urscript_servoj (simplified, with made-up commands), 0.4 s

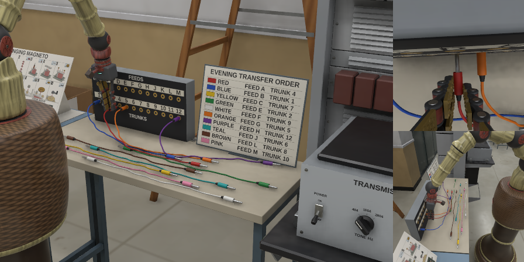R joints -25 45 26 72 -5 29 22, 674 294 110, 13 1 -99, 14 -99 0, 13. Torso joints 425. Base. Camera -649 -1320 803, 70 61 -36, 65 -76 -1
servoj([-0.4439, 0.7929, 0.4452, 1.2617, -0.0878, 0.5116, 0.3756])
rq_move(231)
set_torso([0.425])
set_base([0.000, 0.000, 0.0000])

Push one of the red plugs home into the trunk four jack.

servoj([-0.4333, 0.8462, 0.4116, 1.1915, -0.0789, 0.5556, 0.3542])
rq_move(255)
set_base([0.000, 0.000, -0.0003])
